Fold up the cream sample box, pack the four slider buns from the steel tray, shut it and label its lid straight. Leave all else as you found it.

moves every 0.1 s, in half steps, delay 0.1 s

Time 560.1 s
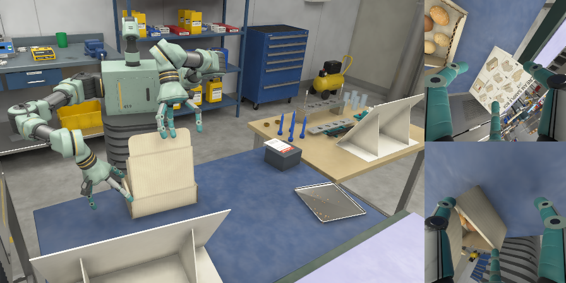C529 R425678475540590520423521561142t500418646i571540646m429541647e346627506 L478617476521586454597475497108t500563646i553470647m446470647e507585557

L440548592
L443558589
L444564587i502498500
L446574580500500500500
L451582571
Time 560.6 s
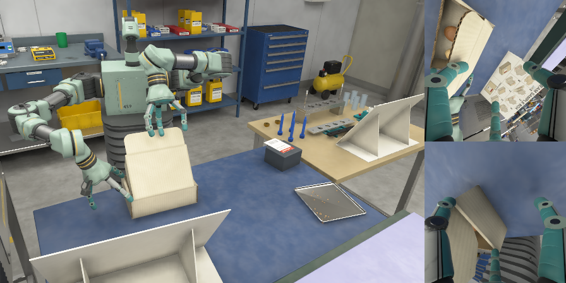C529 R425678475540590520423521561142t500418646i571540646m429541647e346627506 L466628494521586454597475497108t500563646i553470647m446470647e511588558

L454592561498500499500
L456598555
L458606548498500499500i502498499
L461610538496500499500
Rm534482506 L468614528
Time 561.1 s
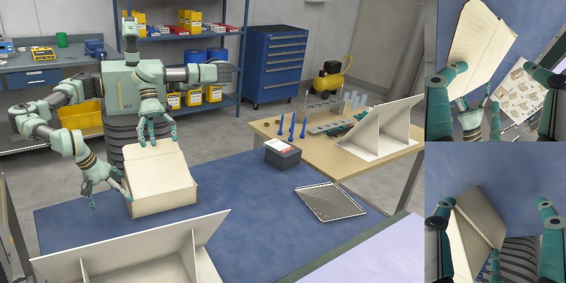C529 R425678475540590520423521561142t500418646i571540646m429541647e346627506 L456647506522585453596474498108t500563646i554469647m446470647e510598553

L477612520496500499500e482560471
Rt500520505 L488594511509500505500e497556482
L498570499526502512500i501499500
L505550491536500518500
L508540488540500519500
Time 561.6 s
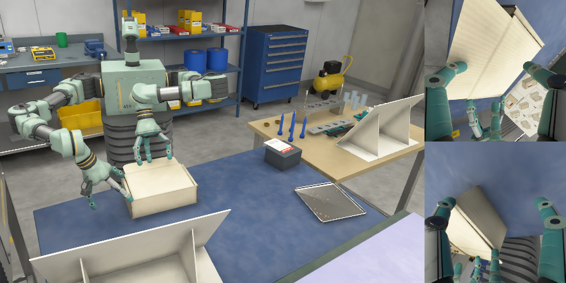C529 R425678475540590520423521561142t500418646i571540646m429540647e346627506 L453666508520588458597477496109t500563646i554469646m446470647e509609549

Rt500521505m534483506 L507534490i501499500
L504530493509500505500
L504526495485500493500
L503522497467500484500i503498500
L504520493457500478500
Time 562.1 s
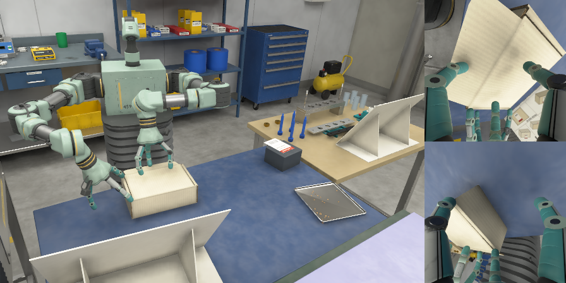C529 R425678475540590520423521561142t500418646i571540646m429541647e346627506 L453672507514594469598483494107t500563646i552470646m446470647e511613549

L505516491456502480500e480484492
L503496499482502492500i503499501e487470500
L500472506513500506500
L500444506537498516500
L501422503548500521500i498501501
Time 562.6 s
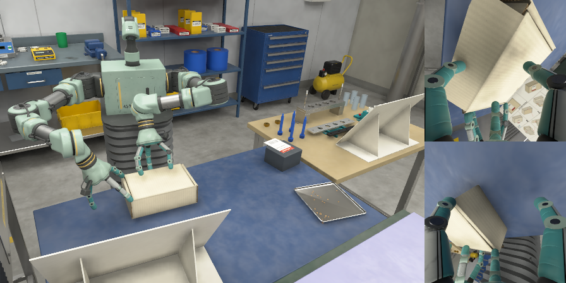C529 R425678475540590520423521561142t500418646i571540646m429541647e346627506 L454672507521588457597476496111t500563646i557466646m446470647e509609549

L502406494543500522500i497502501
Rm534483506 L504402489536502520500i497502501
L505402485525502514500
L506404487516500509500i498502500
L504404495509500505500i499501500
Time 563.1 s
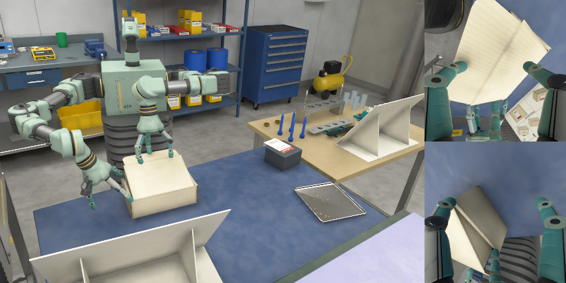C529 R425678475540590520423521561142t500418646i571540646m429541646e346627506 L454656506509598480599489492109t500563646i554468647m446470647e510601552

L499408502i500500499
Rt500521506m534482506 L498432506
L498460506
L499484502
hold
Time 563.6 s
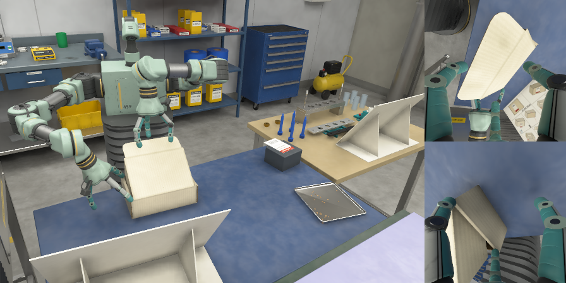C529 R425678475540590519423521561142t500418647i571540646m429541647e346627506 L454640506507598484599491491108t500563646i553469647m446470647e507591554

hold
hold
hold
hold
L503500499
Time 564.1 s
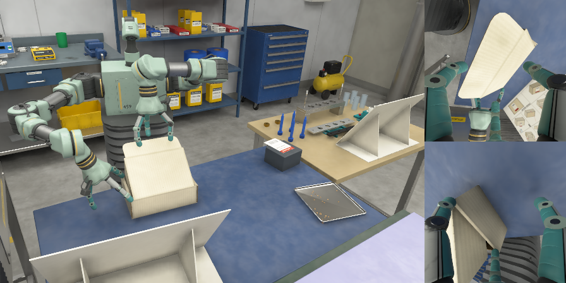C529 R425678475540590519423521561142t500418647i571540646m429541646e345627506 L454640506507598484599491492108t500563646i554469646m446470647e507591554

hold
Rt500520505
hold
hold
hold
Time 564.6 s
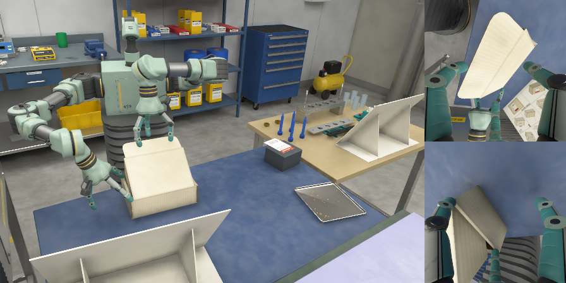C529 R425678475540590519423521561142t500418647i571540646m429541646e345627506 L454640506507598484599491492108t500563646i554469646m446470647e507591554

Rm535482506
hold
hold
hold
hold
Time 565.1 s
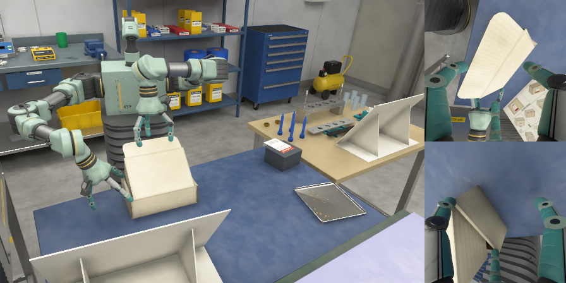C529 R425678475540590519423521561142t500418647i571540646m429541647e345627506 L454640506507598484599491492108t500563646i554469646m446470647e507591554

hold
hold
hold
hold
hold
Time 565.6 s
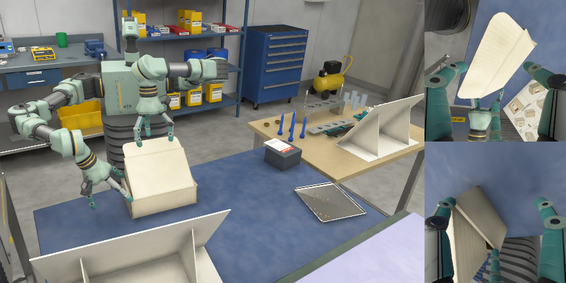C529 R425678475540590519423521561142t500418647i571540646m429541647e345627506 L454640506507598484599491492108t500563646i554469646m446470647e507591554

hold
hold
hold
hold
hold
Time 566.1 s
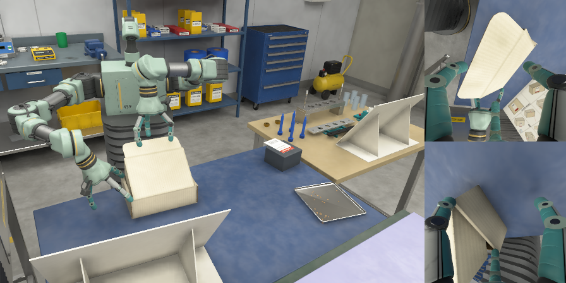C529 R425678475540590519423521561142t500418647i571540646m429541647e345627506 L454640506507598484599491492108t500563646i554469646m446470647e507591554

hold
Rm535481506
hold
hold
hold
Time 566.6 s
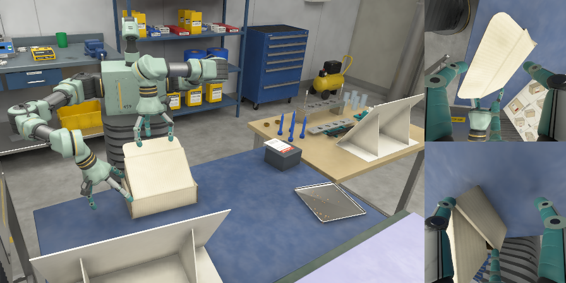C529 R425678475540590520423521561142t500418647i571540646m429541647e345627506 L454640506507598484599491492108t500563646i554469646m446470647e507591554

hold
hold
hold
hold
hold
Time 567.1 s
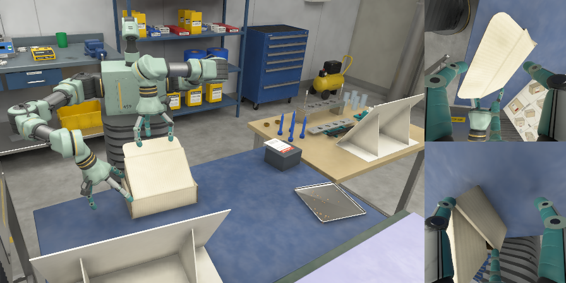C529 R425678475540590520423521561142t500418647i571540646m429541647e345627506 L454640506507598484599491492108t500563646i554469646m446470647e507591554

hold
hold
hold
hold
hold
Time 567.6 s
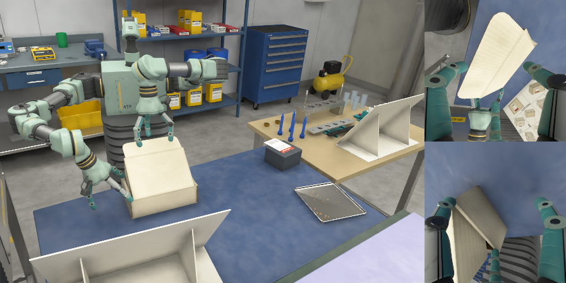C529 R425678475540590520423521561142t500418647i571540646m429541647e345627506 L454640506507598484599491492108t500563646i554469646m446470647e507591554

hold
Rt500519505
hold
hold
Rm536481506
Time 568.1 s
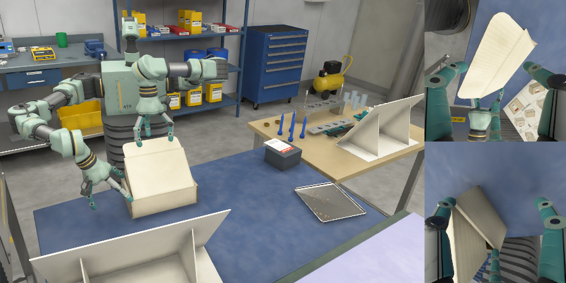C529 R425678475540590520423521561142t500418646i571540646m429541647e345627506 L454640506507598484599491492108t500563646i554469646m446470647e507591554

hold
hold
hold
hold
Rt500520505
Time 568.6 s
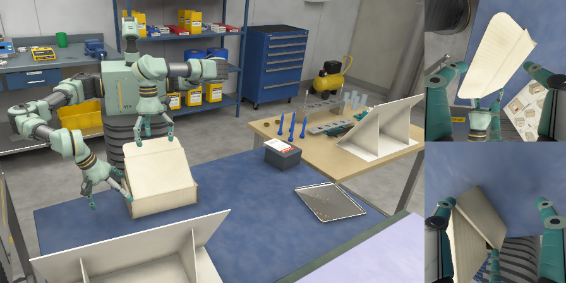C529 R425678475540590520423521561142t500418646i571540646m429541647e346627506 L454640506507598484599491492108t500563646i554469646m446470647e507591554

Lt500502500i502499500m498498499
L501508503504500501500t500510500i510494500m490494499
L501518504508500502500t500518500i517490500m483490500
L498528506511500505500t500514501
L498532508513500506500t500508501
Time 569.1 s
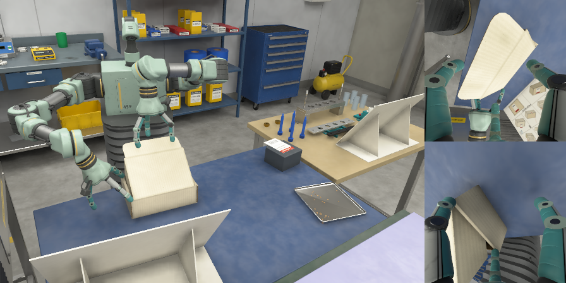C529 R425678475540590520423521561142t500418646i571540646m429541647e346627506 L454642506507599486599492491137t500576647i566462647m433462647e507593554

L498534508515500507500t500504500
L498534508515500507500
L498534508515500507500
L498534508515500507500
L498532506513500506500
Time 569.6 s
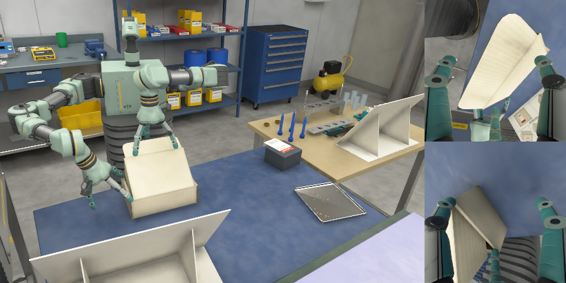C529 R425678475540590520423521561142t500418646i571540646m429541647e346627506 L453649508502600496600497491142t500583647i571459646m429459647e508598552

L498534506511500505500
L501534503507500504500
L503534499
L504534495
L504532493
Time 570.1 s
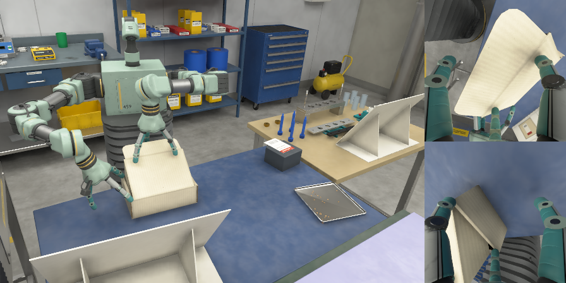C529 R425678475540590520423521561142t500418646i571540646m429541647e346627506 L453656508499600502600501491142t500583647i571459646m429459647e509603550

L509526486
L513518477495500496500
L514512475484500491500
L510512480473500487500
L508514482465500485500
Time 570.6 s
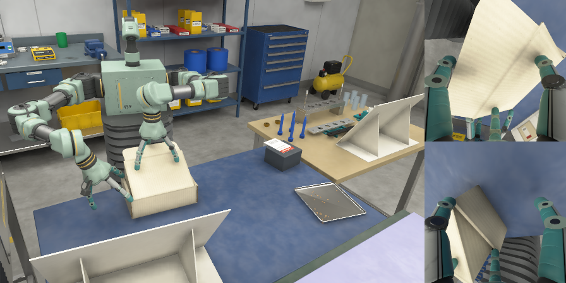C529 R425678475540590520423521561142t500418646i571540646m429541647e346627506 L455660505502600498600498491142t500583647i572459646m429459647e509605550

Rm537482506 L511518478463500484500
L514520469469500486500i497502502
L518522462i495503503
Rm536482506 L521522454i493504504
L524522451500500500500i491505505
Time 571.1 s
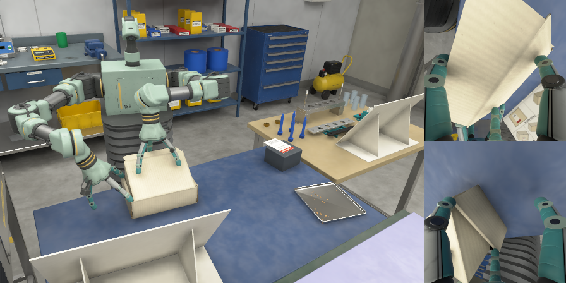C529 R425678475540590519423521561142t500418646i571540646m430540647e346627506 L457664499510597478599488492142t500583647i577456643m429459647e510607550

L524524451509500505500t500499500i489505505
L523524453515500507500i488506505
L520520464515500507500i489506505
Lt500497501i490505504m503500501
Rm536482506 L498492506492500498500i492504504m504500501
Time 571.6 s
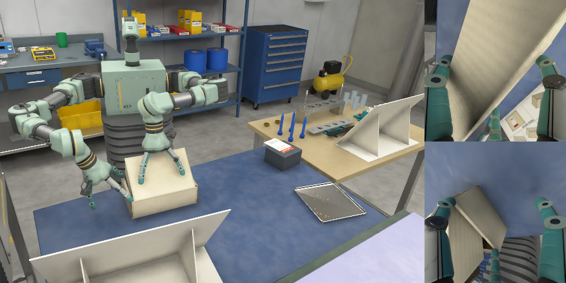C529 R425678475540590520423521561142t500418646i571540646m429541647e346627506 L461667491508598484599491491142t500583646i571460647m427459646e508610548

L485470533476500490500t500497501
Rt500521506 L478450550474500488500i495502502m504500501
L476438555t500499501i497501501
L479434548504498501500t500501500m500499500
L484434539522498509500i500499500m499500500
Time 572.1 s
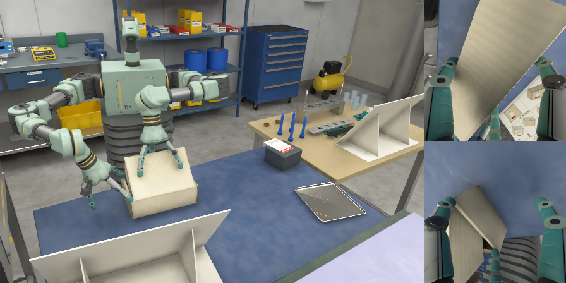C529 R425678475540590519423521561142t500418647i571540646m430541647e345627506 L458660497513595473599485493142t500581647i566462649m431459647e510603551

L487432527531500514500i502499499
L490430518527500513500i503498499m499501500
L496422507515500507500i505498498
L500418500500500500500
L503434497494500498500
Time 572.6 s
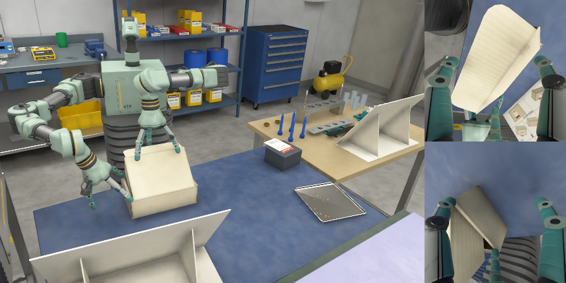C529 R425678475540589520423521561142t500418647i571540646m430541647e345627506 L456646502507599487599492492142t500582647i569460648m429459647e507594553

L503460497
Rt500520505
hold
hold
hold
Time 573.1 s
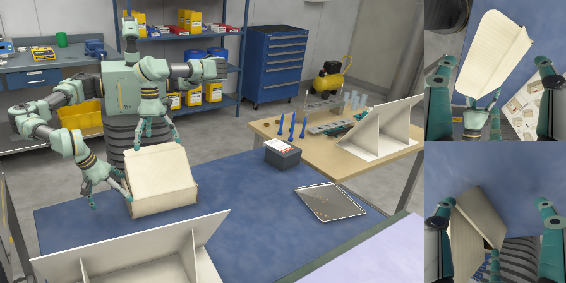C529 R425678475540590520423521561142t500418647i571540646m430541647e345627506 L456640501507599485599491492142t500582647i570459647m429459647e506591554

hold
hold
hold
hold
hold
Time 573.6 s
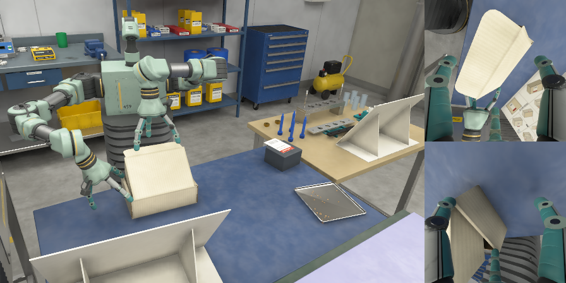C529 R425678475540590519423521561142t500418647i571540646m430541647e345627506 L456640501507599485599491492142t500582647i570459647m429459647e506591554

hold
hold
hold
hold
hold
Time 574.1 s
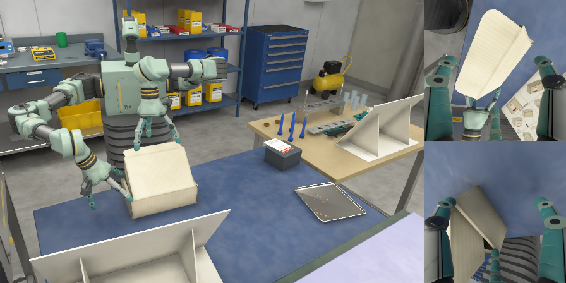C529 R425678475540590519423521561142t500418647i571540646m430541647e345627506 L456640501507599485599491492142t500582647i570459647m429459647e506591554

hold
Rm536482506
Rm536482507
hold
hold
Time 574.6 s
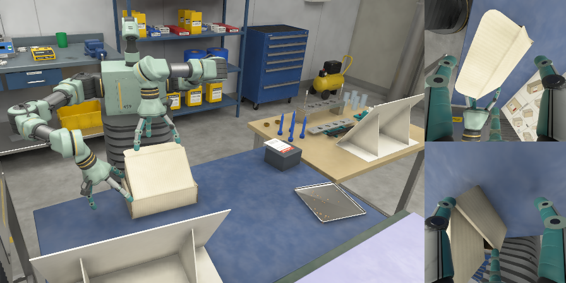C529 R425678475540590519423521561142t500418647i571540646m430541647e345627506 L456640501507599485599491492142t500582647i570459647m429459647e506591554

hold
hold
hold
hold
Rt500519505
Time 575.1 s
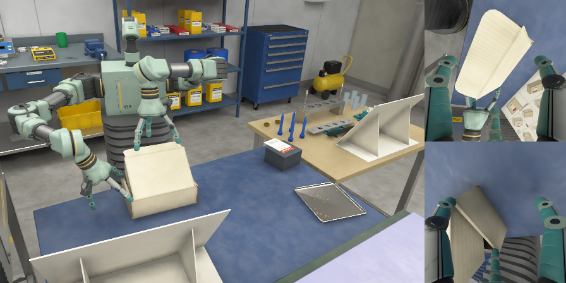C529 R425678475540589520423521561142t500418647i571540646m430541647e346627506 L456640501507599485599491492142t500582647i570459647m429459647e506591554

Rm535482506
hold
hold
hold
hold
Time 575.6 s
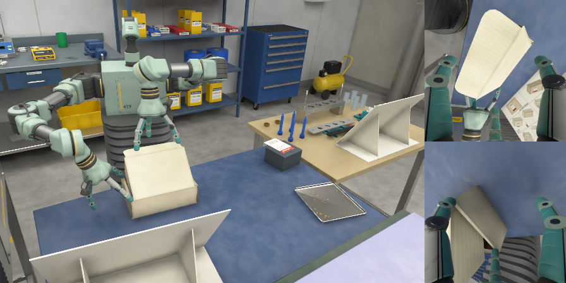C529 R425678475540590520423521561142t500418647i571540646m429541647e346627506 L456640501507599485599491492142t500582647i570459647m429459647e506591554

hold
hold
Rm535483506
hold
hold
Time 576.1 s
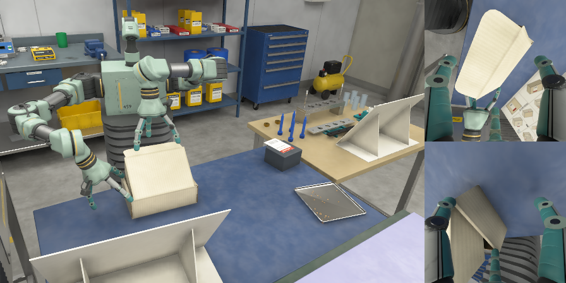C529 R425678475540590520423521561142t500418647i571540646m429541647e346627506 L456640501507599485599491492142t500582647i570459647m429459647e506591554

hold
hold
hold
hold
hold
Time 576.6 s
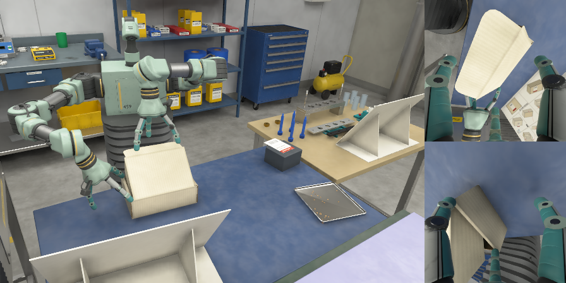C529 R425678475540590520423521561142t500418647i571540646m429541647e346627506 L456640501507599485599491492142t500582647i570459647m429459647e506591554

hold
hold
hold
Rm534483506
hold
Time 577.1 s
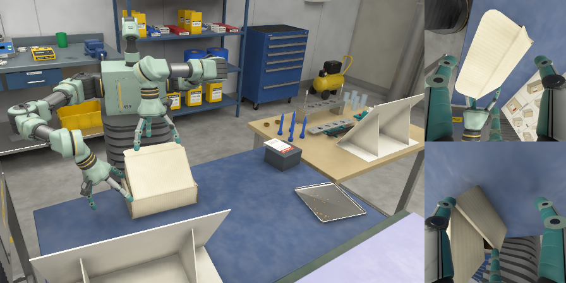C529 R425678475540590520423521561142t500418647i571540646m429541647e346627506 L456640501507599485599491492142t500582647i570459647m429459647e506591554

hold
L499502502t500497500i498501500m502501500
L499506502t500489500i491505500m509505500
Rm533484506 L499508504t500488500i491506500m510506500
L499510504t500490499i491505499m509505499
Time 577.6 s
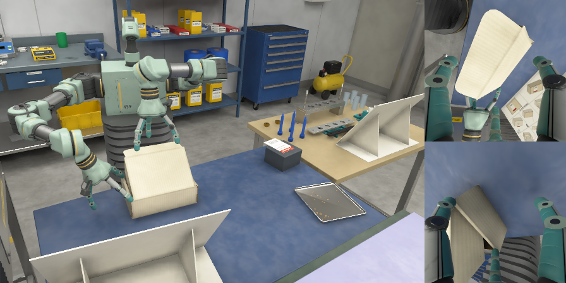C529 R425678475540590520423521561142t500418647i571540646m429541647e346627506 L456640502507599485599491492134t500575647i565462648m435463647e506591554

L501510504t500493499i492505499m509505499
L501510504t500494500i491505500m510505500
L501510503t500495500i496502500m505502500
L499512502t500494500i496502500m505503500
Rm532484505 L499512504t500499501i499501500m502501500
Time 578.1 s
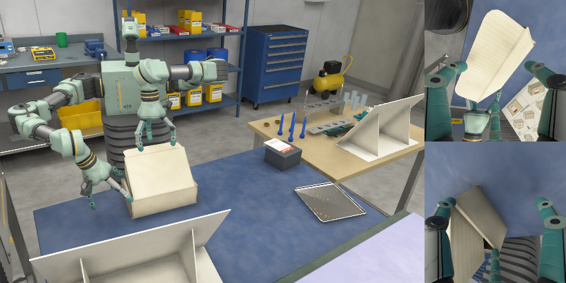C529 R425678475540590520423521561142t500418647i571540646m429541647e346627506 L456643502507599484599491492108t500563647i554469647m447469647e507593554

L499512504t500497501i488507500m512507500
L499510504t500501500i498501500m501501500
Rt500519505 L499510504t500496500i499500500
L499510504
L499512504t500497500
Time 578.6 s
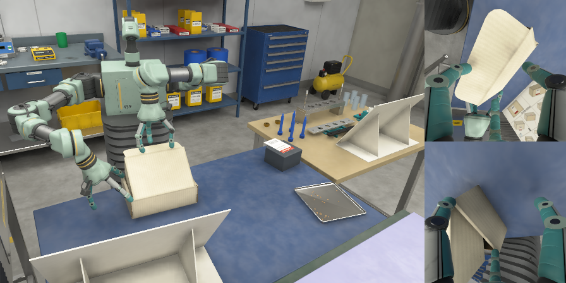C529 R425678475540590519423521561142t500418647i571540646m429541646e345627506 L456645503508599485599491492099t500560647i549471647m451472647e507594553

L499512504
Rm533484507 L499512504
L501522503
L502532501
L502542501
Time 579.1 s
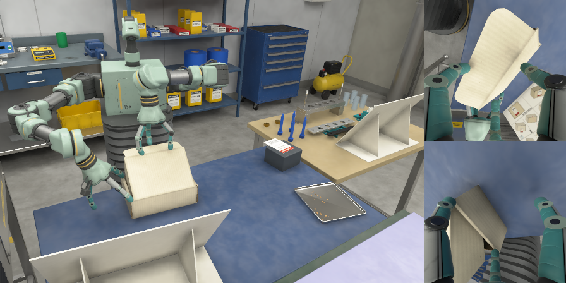C529 R425678475540590519423521561142t500418647i571540646m429541646e345627506 L455648503507599485599491492099t500558647i550471647m450471647e508597553

L503544499498500499500
L503546497492500498500
L504546493489502495500i499501500
L507540485487500494500i499502500
L512532476489500495500i498502500
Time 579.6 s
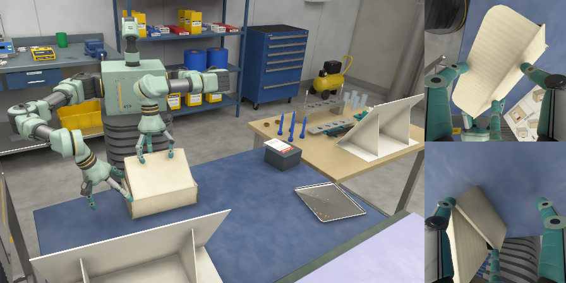C529 R425678475540590519423521561142t500418647i571540646m429541646e345627506 L456657503509598481599489492101t500558647i552469647m450471647e510602551

L516524467496500499500i497503500
L518520462505500504500i495504500
L521518458511500505500i494504500
Rm534484507 L519518460i496503501m502501501
L512522474502500501500t500496500i492504501m507504500
